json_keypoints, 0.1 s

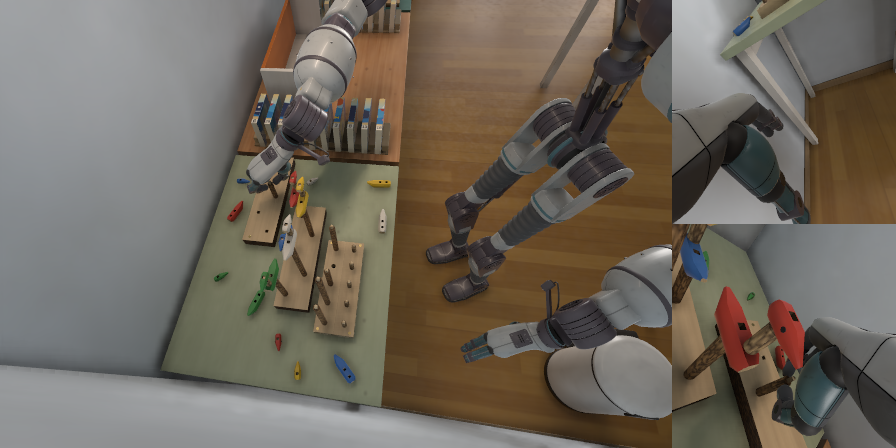R 714 -178 850, 16 -23 -96, 96 27 10, 7, tips 24 37 133, 27 73 136, 9 56 79. L 249 382 652, 0 0 -100, -100 0 0, 119, tips 21 14 152, 30 -130 154, 6 -130 154. Base. Camera 618 406 1627, -6 -46 -89, -96 27 -8
{"right": {"points": [694.5, -151.0, 965.1, 701.0, -182.1, 848.6, 726.7, -174.7, 851.1], "thumb": [23.8, 37.1, 133.0], "index": [26.7, 73.3, 135.6], "middle": [8.6, 55.6, 78.8]}, "left": {"points": [249.3, 382.3, 772.3, 179.7, 382.2, 652.3, 318.7, 382.2, 652.3], "thumb": [21.4, 13.6, 151.9], "index": [29.9, -129.6, 153.6], "middle": [5.8, -130.2, 154.5]}, "base": [0.0, 0.0, 0.000]}

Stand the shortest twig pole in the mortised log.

{"right": {"points": [694.1, -150.2, 999.2, 693.9, -183.1, 882.1, 732.9, -172.0, 885.9], "thumb": [23.8, 27.4, 134.0], "index": [24.8, 86.1, 135.0], "middle": [8.6, 55.5, 86.1]}, "left": {"points": [249.2, 382.3, 772.4, 179.7, 382.2, 652.3, 318.7, 382.3, 652.4], "thumb": [21.4, 13.5, 151.9], "index": [30.0, -129.5, 153.6], "middle": [5.8, -130.1, 154.5]}, "base": [-0.1, 0.1, 0.000]}
